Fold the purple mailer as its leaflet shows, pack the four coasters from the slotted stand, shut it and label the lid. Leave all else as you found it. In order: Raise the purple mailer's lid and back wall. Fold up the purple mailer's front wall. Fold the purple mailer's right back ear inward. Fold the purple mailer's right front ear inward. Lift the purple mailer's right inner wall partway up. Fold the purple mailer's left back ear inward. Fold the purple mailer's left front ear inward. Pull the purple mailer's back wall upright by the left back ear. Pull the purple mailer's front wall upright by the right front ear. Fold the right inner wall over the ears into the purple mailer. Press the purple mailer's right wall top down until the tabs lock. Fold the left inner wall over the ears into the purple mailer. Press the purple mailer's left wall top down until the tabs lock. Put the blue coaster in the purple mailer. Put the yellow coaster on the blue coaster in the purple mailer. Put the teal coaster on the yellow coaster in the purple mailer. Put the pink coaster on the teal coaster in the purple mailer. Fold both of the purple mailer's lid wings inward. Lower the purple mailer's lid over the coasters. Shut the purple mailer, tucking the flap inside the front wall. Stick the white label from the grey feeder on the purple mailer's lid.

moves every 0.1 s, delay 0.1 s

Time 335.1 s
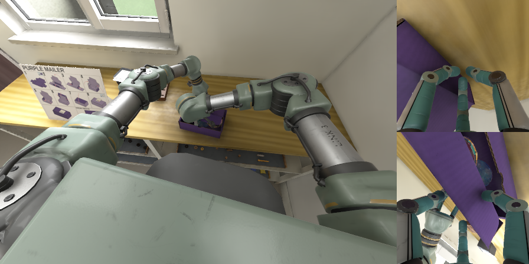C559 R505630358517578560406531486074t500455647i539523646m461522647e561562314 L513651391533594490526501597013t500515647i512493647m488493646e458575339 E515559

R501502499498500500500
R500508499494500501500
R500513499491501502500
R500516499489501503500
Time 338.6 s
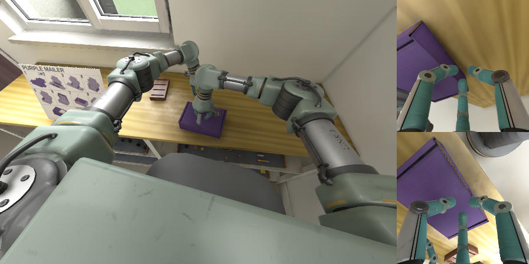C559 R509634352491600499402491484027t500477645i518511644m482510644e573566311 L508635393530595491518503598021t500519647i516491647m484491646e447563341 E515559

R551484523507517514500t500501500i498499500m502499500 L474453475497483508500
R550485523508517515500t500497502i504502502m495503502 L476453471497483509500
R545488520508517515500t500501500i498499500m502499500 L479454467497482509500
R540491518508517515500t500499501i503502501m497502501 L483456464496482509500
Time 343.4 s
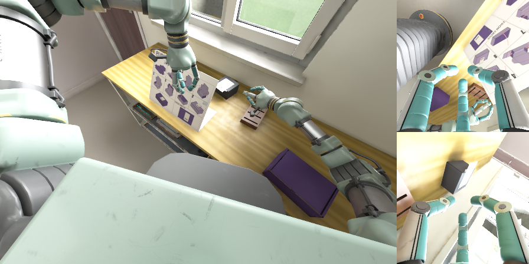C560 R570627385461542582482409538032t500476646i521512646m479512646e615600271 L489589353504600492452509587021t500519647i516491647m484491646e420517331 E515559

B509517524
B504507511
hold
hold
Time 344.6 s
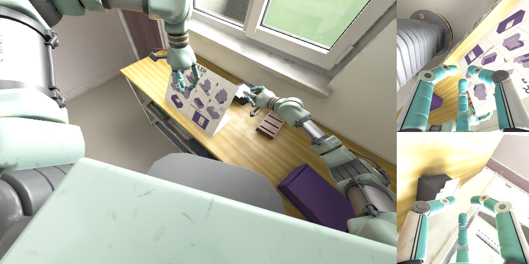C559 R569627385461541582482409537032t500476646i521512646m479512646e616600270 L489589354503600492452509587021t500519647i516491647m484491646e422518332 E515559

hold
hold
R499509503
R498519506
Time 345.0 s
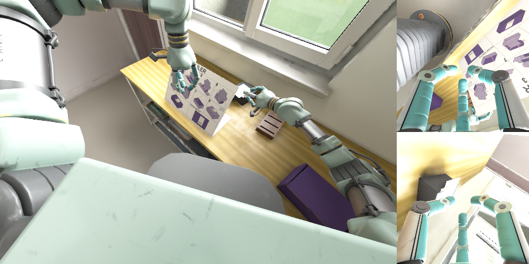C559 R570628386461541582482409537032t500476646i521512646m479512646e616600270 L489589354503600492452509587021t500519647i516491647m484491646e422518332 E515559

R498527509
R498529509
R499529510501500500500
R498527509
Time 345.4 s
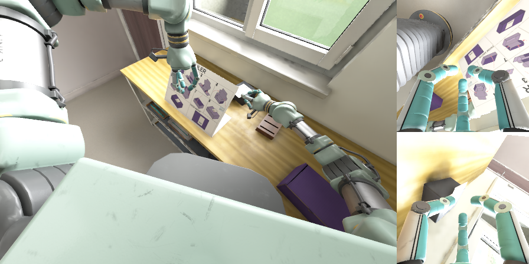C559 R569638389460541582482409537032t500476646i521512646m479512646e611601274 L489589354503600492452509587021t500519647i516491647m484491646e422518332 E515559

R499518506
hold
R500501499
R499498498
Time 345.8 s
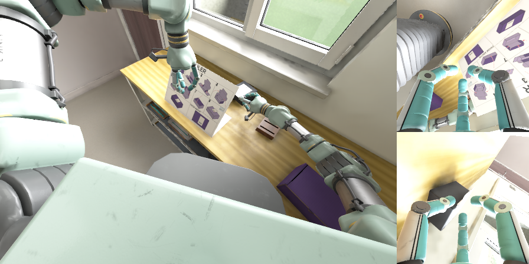C559 R569643391461541582482409537032t500476646i521512646m479512646e609601276 L489589354503600492452509587021t500519647i516491647m484491646e422518332 E515559

hold
hold
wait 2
R498497497
hold
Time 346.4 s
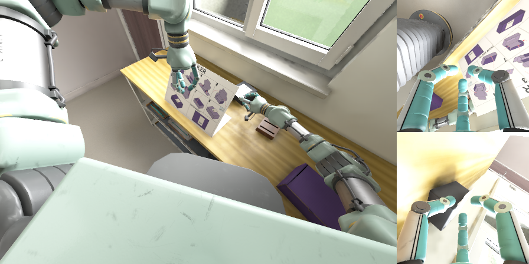C559 R569643391461541582482409537032t500476646i521512646m479512646e609601276 L489589354503600492452509587021t500519647i516491647m484491646e422518332 E515559

hold
hold
R496502504
R494505509500501500500
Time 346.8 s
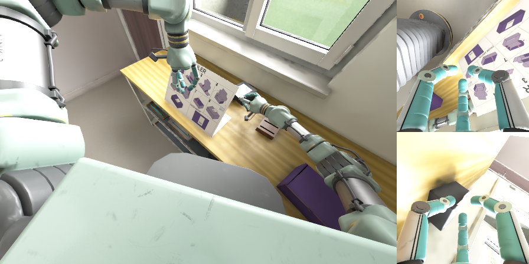C559 R569643392461541582482409537032t500476646i521512646m479512646e609601276 L489589354503600492452509587021t500519647i516491647m484491646e422518332 E515559

R491504515
R490501517
R489498519
R490498518
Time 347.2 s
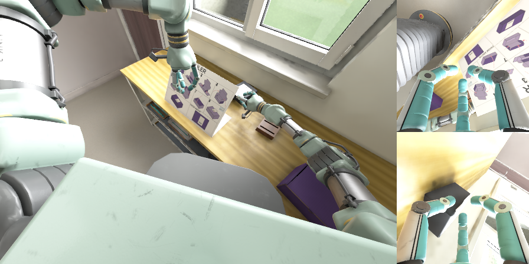C559 R566645398461541583483409537032t500476646i521512646m479512646e602602282 L489589354503600492452509587021t500519647i516491647m484491646e422518332 E515559

R493498512
hold
hold
hold
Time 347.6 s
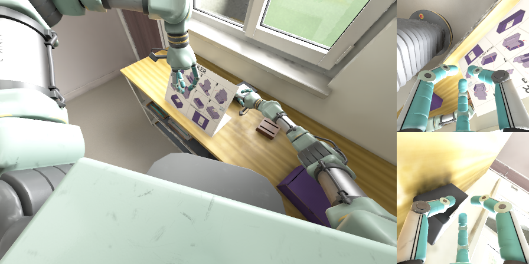C559 R564645401461541583483409537032t500476646i521512646m479512646e598602285 L489589354503600492452509587021t500519647i516491647m484491646e422518332 E515559

R499497498
Rt500504500i497498500m503498500
Rt500505500i496498500
Rt500505500i496498500m503498500
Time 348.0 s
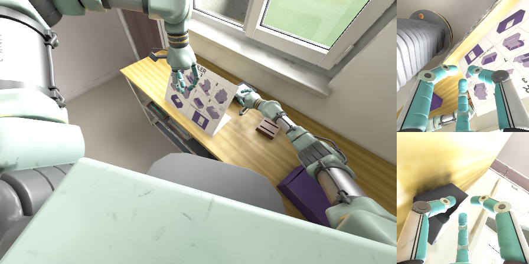C559 R564645401461541583483409537027t500479646i519511646m481511646e598602285 L489589354503600492452509587021t500519647i516491647m484491646e422518332 E515559

Rt500505500i496498500m503498500
Rt500505500i496498500m503498500
Rt500505500i496498500m504498500
Rt500505500i496497500m504498500
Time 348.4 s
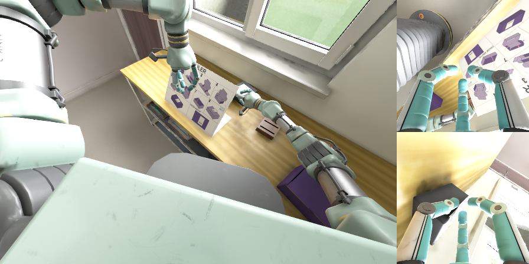C559 R564645401461541583483409537017t500485646i515509646m485509646e598602285 L489589354503600492452509587021t500519647i516491647m484491646e422518332 E515559

Rt500505500i496497500m504498500
Rt500505500i496497500m504498500
Rt500505500i496498500m504498500
Rt500505500i496498500m504498500
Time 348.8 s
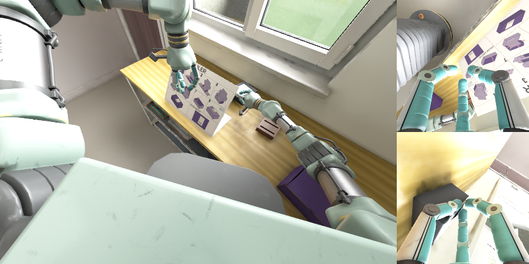C559 R564645401461541583483409537007t500491647i510506647m489507647e598602285 L489589354503600492452509587021t500519647i516491647m484491646e422518332 E515559

Rt500505500i495497500m504497500
Rt500501500i500500499m505496500
Rm505495499
Rt500503499i498498499
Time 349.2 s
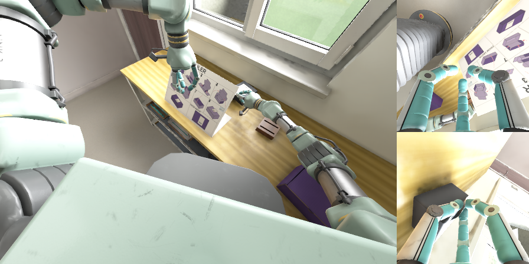C559 R564645401461541583483409537004t500492648i509506647m492506648e598602285 L489589354503600492452509587021t500519647i516491647m484491646e422518332 E515559

Rt500507497i493495497m506495496
Rt500511495i488493495m510493493
Rt500513493i487492492m513491491
hold
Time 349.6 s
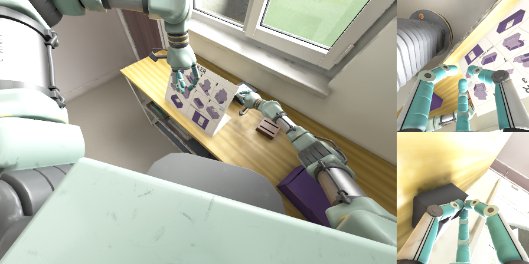C559 R564645401461541583483409537000t500493648i506505646m494506647e598602285 L489589354503600492452509587021t500519647i516491647m484491646e422518332 E515559

Rm511491492
Ri489492493
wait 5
Rm510491493
hold
R500497497
hold
hold
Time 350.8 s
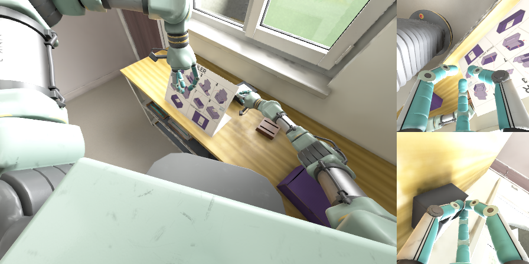C559 R564645401461541583483409537000t500493647i506505646m494505647e598602285 L489589354503600492452509587021t500519647i516491647m484491646e422518332 E515559

R500493497
R500489497
R500485497
R500483497i489491492m509490493
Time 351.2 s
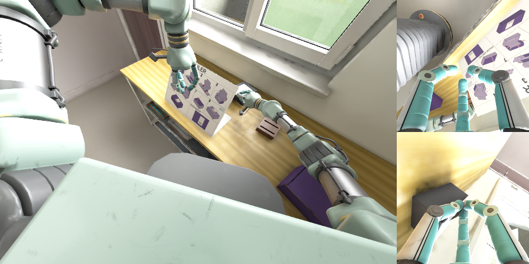C559 R564643401461541583483409537000t500493647i506505646m494505647e600600285 L489589354503600492452509587021t500519647i516491647m484491646e422518332 E515559

R499479496
R499473497
R499469498
R499468498e511485503
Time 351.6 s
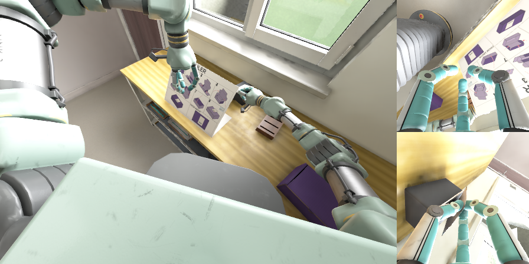C559 R565637401461541583483409537000t500493647i506505646m494505647e604596285 L489589354503600492452509587021t500519647i516491647m484491646e422518332 E515559

R499467498e510486502
R499470497e508488502
R498478497e504492502
R499488497
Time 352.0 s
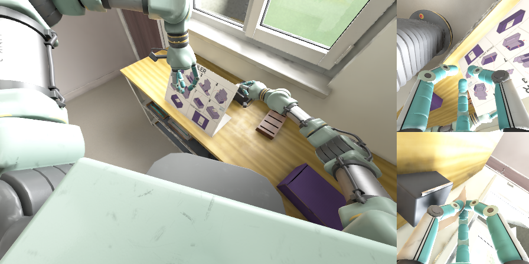C559 R564626401461541583483409537000t500493647i506505646m494505647e608592285 L489589354503600492452509587021t500519647i516491647m484491646e422518332 E515559

hold
hold
hold
hold
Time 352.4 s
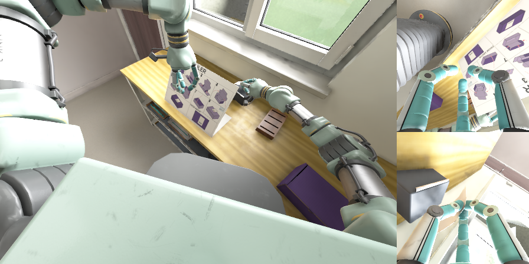C559 R564625401461541583483409537000t500493647i506505646m494505647e608592285 L489589354503600492452509587021t500519647i516491647m484491646e422518332 E515559

hold
R499499498t499513493i490490493m508491494
hold
hold
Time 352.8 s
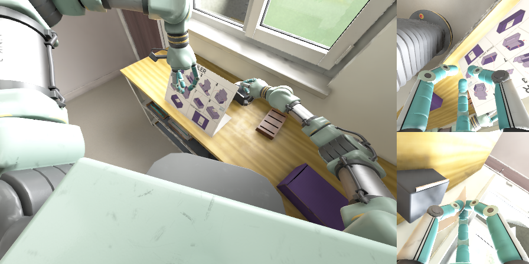C559 R564625401461541583483409537000t500493647i506504646m494505647e608592285 L489589354503600492452509587021t500519647i516491647m484491646e422518332 E515559

R498498498
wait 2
R499498498 B500500499
B498496493
B495489483
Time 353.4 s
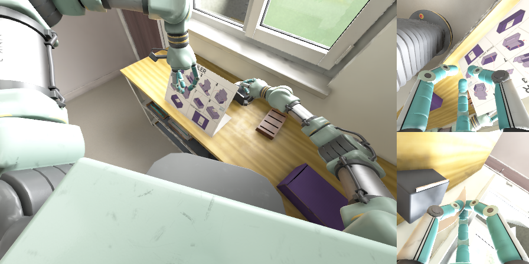C559 R564625401461541583483409537000t500493647i506504646m494505647e608592284 L489589354503600492452509587021t500519647i516491647m484491646e423518332 E515559

B491481470
B487474457
B484468445
B481463436
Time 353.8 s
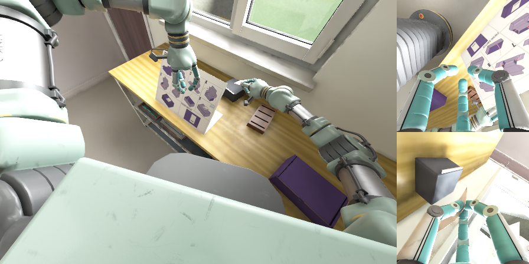C559 R565625400462541583482409537000t500493647i506504646m494505647e613592280 L490589353503600492452509587021t500519647i516491647m484491646e428517331 E515559

B478459430
B476456425
B476454422
B476454421
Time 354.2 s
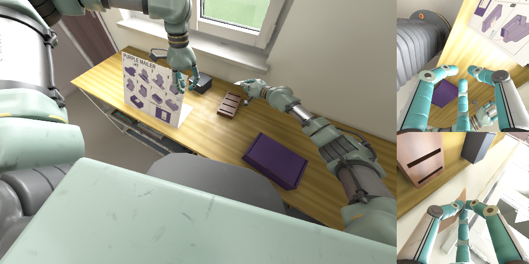C559 R564625401461541583483409537000t500493647i506504646m494505647e612592279 L488589353503600492452509587021t500519647i516491647m484491646e427517332 E515559

B476455423
B477458427
B479461433
B482466442
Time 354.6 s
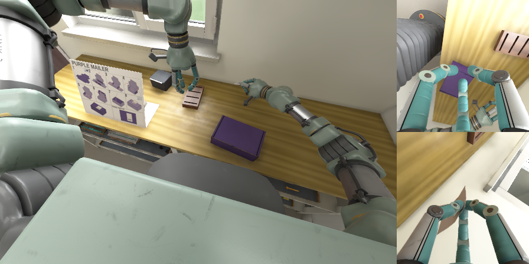C559 R564625401461541583483409537000t500493647i506504646m494505647e610592281 L488589353503600492452509587021t500519647i516491647m484491646e425517332 E515559

Rt499513493m507491495 B486472453
Rt499513493 B490479464
Rt499513493 B494486476
Rt499513493 B497494489
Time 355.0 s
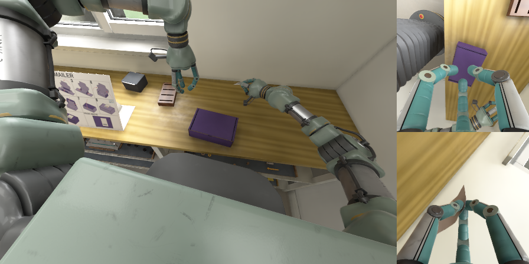C559 R563625402461540583483409537000t500493647i506504646m493505647e607592285 L488589354503600492452508587021t500519647i516491647m484491646e422518333 E515559

Rt499513493i491489493
Rt499513493
Rt499513493
Rt499513493
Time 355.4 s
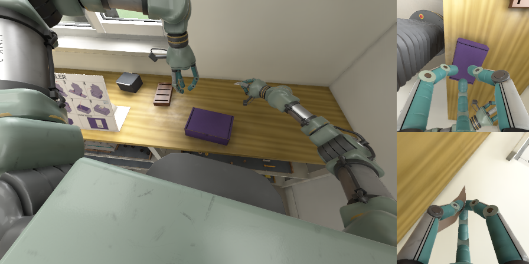C559 R564625401461541583482409537000t500493647i506504646m493505647e608592285 L488589354503600492452509587021t500519647i516491647m484491646e423518332 E515559

Rt499513492
Rt498513492
Rt498514493
Rt498514493
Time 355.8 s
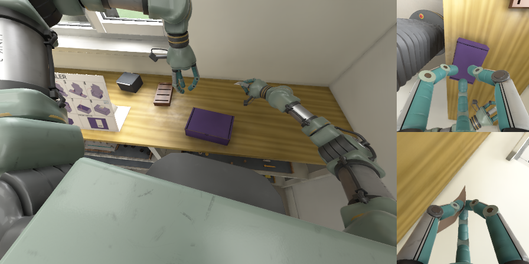C559 R564625401461541583483409537000t500493647i506504646m493505647e608592285 L488589354503600492452509587021t500519647i516491647m484491646e422518332 E515559

Rt498514493
Rt498514492
Rt498514492
Rt498514492
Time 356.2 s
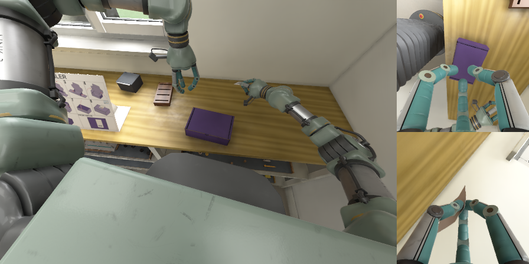C559 R564625401461541583483409537000t500493647i506504646m493505647e608592285 L489589354503600492452509587021t500519647i516491647m484491646e422518332 E515559

R494498490500498501500t498514492 L504508502
R484498473499493503500t498514492 L513526510
R474499456498487506500t498514492 L522544517
R469499447497483508500t498514492 L528555521
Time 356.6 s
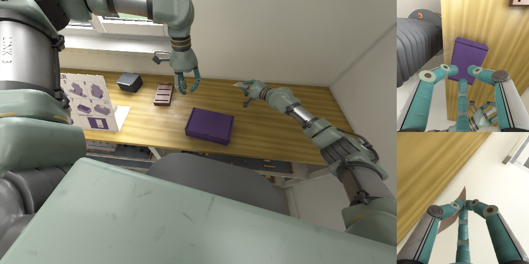C559 R560625395455540580483409537000t500493647i506504646m493505647e612592282 L492596357503600492452509587021t500519647i516491647m484491646e427523335 E515559

R467499445497480509500t498514492 L530557522
R466498445497479510500t498514492 L529558522
R465498445497478510500t498514492 L528557522501499500500e541545513
R465496445497479510500t498514492 L528558522e542546509
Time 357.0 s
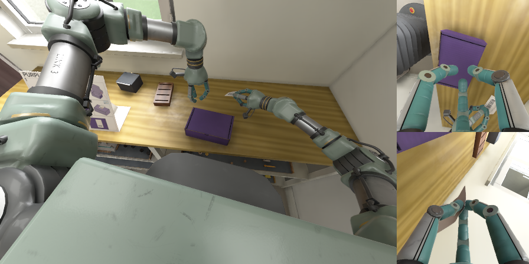C559 R550626378436538567484408537000t500493647i506504646m493505647e616593275 L501614364503600491452509587021t500519647i516491647m484491646e436534340 E515559

R465497446497479510500t498514492 L524548518e538540506
R466498446497479510500t498514492 L515530511e523526502
R466498446497480509500t498514492 Le512512501
R465498445498483508500t498514492 L500501500
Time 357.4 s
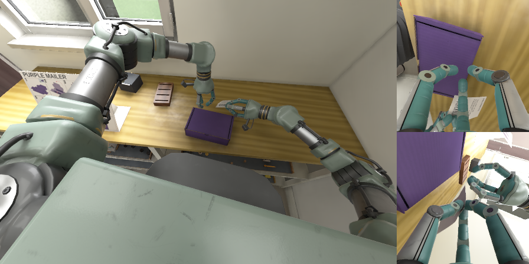C559 R537625359418531548486408537000t500493647i506504646m493505647e617600268 L508630370503600491451509587021t500519647i516491647m484491646e448547342 E515559

R469498453498488506500t498514492
R480499470499493503500t498514492i491489492
Rt498514492
Rt498514492
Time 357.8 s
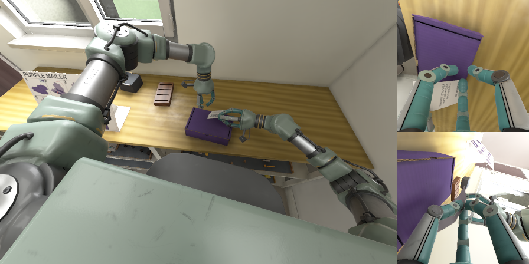C559 R528625345410527535487408536000t500493647i506504646m493505647e617604263 L508630370503600492451508587021t500519647i516491647m484491646e448548343 E515559

Rt498513492
Rt498513493
Rt498514493
Rt498514493
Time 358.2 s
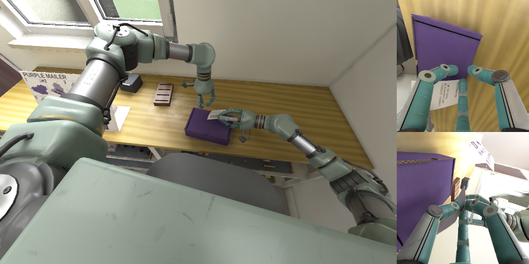C559 R528625345410527535487408537000t500493647i506504646m493505647e616604263 L508630370503600492451508587021t500519647i516491647m484491646e448548342 E515559

Rt498514493
Rt498514493
Rt498514492
Rt498514492
Rt498514492 L499499499
Rt498514492
R499499500t498514492
R500504501502500501500t498514492 L507501495499500499500
R500510503503499503500t498514493 L516503491498500499500
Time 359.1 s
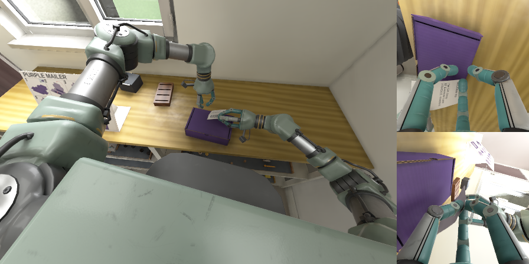C559 R528625345410527535487408536000t500493647i506504646m493505647e616605263 L508630370503600492451508587021t500519647i516491647m484491646e448548343 E515559

R500516504504498504500t498514493 L524505487497500499500
R500516505504498505500t498514492 L527506486497500499500
R500514504t498514492 L527506486497500499500
R499511502t498514492 L526506486497500499500
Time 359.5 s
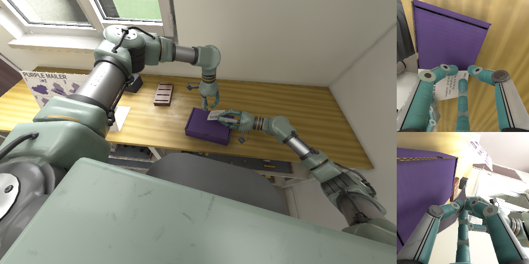C559 R528630347408521534491406532000t500493648i506504646m493505647e610611262 L516632366504599489451512587021t500519647i516491647m484491646e455551342 E515559

R499509500t498514492 L519509489498500499500
R499509499t498514492 L511513491e514510498
Rt498514492 L506516493
R499502499t498514492 L504516495
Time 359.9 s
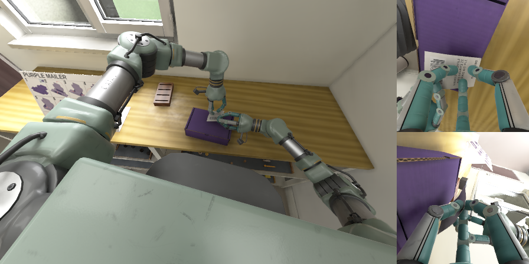C559 R528634347408520534491406532000t500493647i506504646m493505647e608613262 L523636363505599486451515586021t500519647i516491647m484491646e460553342 E515559

Rt498514492 L502515496
Rt498514492 L501511497
Rt498514492 L499508498
Rt498514492 L499507499
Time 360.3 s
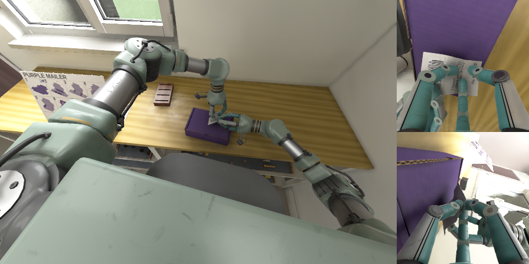C559 R528635347408520534491406532000t500493647i506504646m493504647e608613262 L524641362505599486452515586020t500519647i516491646m484491646e462557342 E515559

Rt500512494i488493493m512493492
Lm499500501
Li503499502
L498502498i504499502
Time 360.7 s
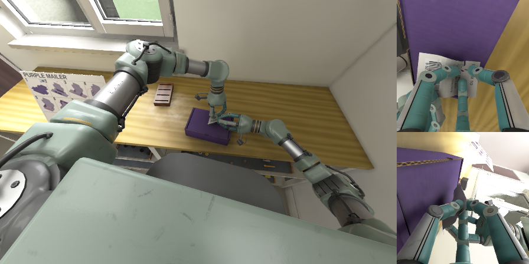C559 R528635347408520534491406532000t500493647i506505646m494504646e608613262 L524643362505599486451515586018t500519647i513492645m486491646e462558342 E515559

Ri489490492 Li505498502
Lm497499502
Li506498503
Lt500496500i502500502m500501501
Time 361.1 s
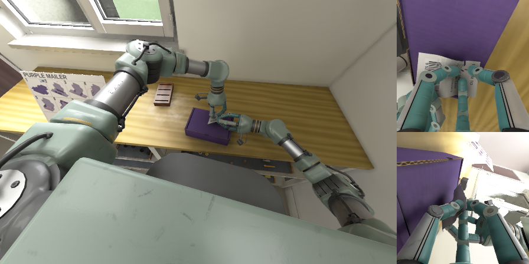C559 R529635347408520534491406532000t500493647i506505646m494504646e608613262 L524643362505599486451514586018t500519647i513492645m486491646e462558342 E515559

R498499498497501503500 L499500499501504496500t500495500i499501502m503502501
R498500497492503506500 L500498500503508490500t500495500i498502501m503502500
R498500495488504509500 L500495501505512486500m501501500
R498500494487505509500 L501493501506513484500t500495498i495503497m505503497
